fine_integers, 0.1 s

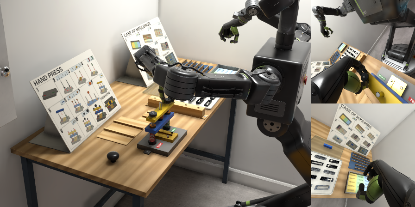R 345 -422 233, 0 0 -100, 94 -34 0, 15, tips 17 26 106, 17 68 108, 7 44 74, -10 40 66, -21 39 60. L 402 176 155, 1 -1 -100, 41 91 0, 21, tips 15 -29 124, 23 -65 125, 5 -65 125, -10 -42 56, -22 -41 51. Base. Camera -176 1501 828, 39 -81 -43, -90 -44 2
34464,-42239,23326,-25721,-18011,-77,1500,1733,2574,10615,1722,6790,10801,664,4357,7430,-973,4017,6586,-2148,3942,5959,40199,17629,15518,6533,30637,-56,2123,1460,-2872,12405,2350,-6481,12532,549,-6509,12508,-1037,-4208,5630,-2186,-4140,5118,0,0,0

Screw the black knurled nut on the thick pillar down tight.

34501,-42260,23301,-25718,-18011,-94,1465,1692,2579,10655,1731,6769,10803,666,4362,7400,-974,4019,6599,-2133,3921,5965,40185,17572,15523,13511,28289,-103,641,1583,-5044,11681,2200,-5361,12220,559,-5566,12153,-1011,-4186,5639,-2144,-4140,5108,-9,0,2
